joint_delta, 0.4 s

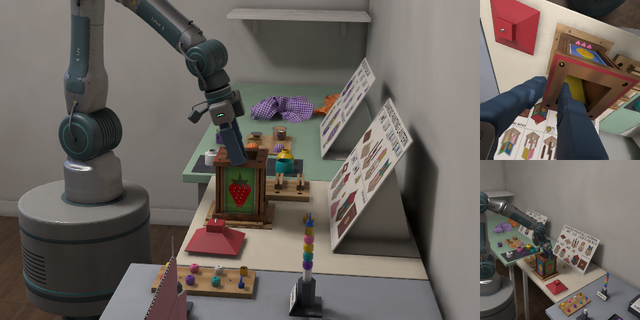R joints 73 -3 128 11 38 -29, 185 -396 158, 20 -25 -95, 78 63 0, 25. Torso joints 26. Base. Camera -904 -1454 637, 68 66 -30, 70 -71 1

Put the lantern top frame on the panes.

R500502501500497500513 B500500500
